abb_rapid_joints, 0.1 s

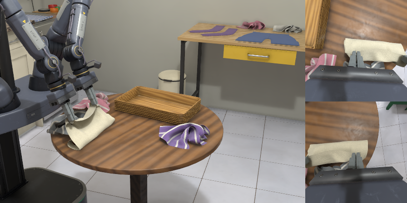R joints -48 32 -29 131 -58 13 74, 398 -98 105, 38 2 -92, 6 -100 0, 2. L joints -16 33 17 129 -81 39 103, 388 69 106, 38 2 -92, 6 -100 0, 2. Torso joints 439. Camera 1275 -1134 731, -42 82 -39, 89 45 0
T_ROB_R: MoveAbsJ [-47.8,32.0,-28.7,130.5,-58.3,12.7,73.6], vmax, fine, tool0;
T_ROB_R: g_MoveTo 2.0;
T_ROB_L: MoveAbsJ [-16.4,33.0,16.9,129.0,-80.5,38.8,103.3], vmax, fine, tool0;
T_ROB_L: g_MoveTo 2.0;
Set_torso [439.5];

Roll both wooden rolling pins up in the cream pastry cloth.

T_ROB_R: MoveAbsJ [-58.7,37.9,-41.2,133.8,-63.4,2.7,82.6], vmax, fine, tool0;
T_ROB_R: g_MoveTo 0.0;
T_ROB_L: MoveAbsJ [-18.8,34.6,15.5,131.9,-87.7,38.8,112.6], vmax, fine, tool0;
T_ROB_L: g_MoveTo 0.0;
